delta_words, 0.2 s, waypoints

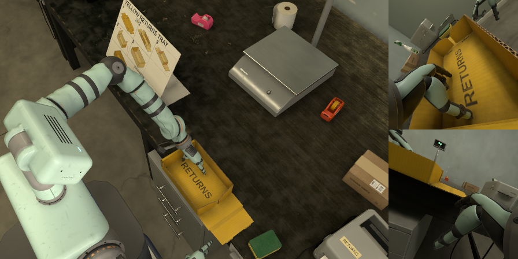R 21 1302 347, 16 79 59, 83 -43 36, 61, tips 12 -11 103, 13 89 104, 5 37 63. L 2 1252 647, 2 100 0, -83 1 56, 61, tips 13 11 101, 13 -89 103, 5 -36 63. Base. Camera 2062, 0 84 55, 100 0 0

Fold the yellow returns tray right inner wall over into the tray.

R away 1 tipaway 0 open 1t500499500i500500501m500500500 L left 3 down 10 away 1 tipleft 1 close 15t501495501i501514503m500500500
